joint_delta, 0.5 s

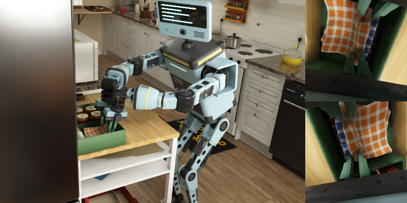R joints 113 -14 -97 28 -88 73 133, 660 64 60, 19 10 -98, 98 -1 19, 14. L joints 107 24 -81 66 79 -79 -51, 663 162 59, 19 -11 -98, -98 2 -19, 11. Torso joints 424. Base. Camera 1272 1507 848, -49 -78 -39, -86 51 6

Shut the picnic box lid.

R506508501516501504508508 L505501503503502494501511 B500500500
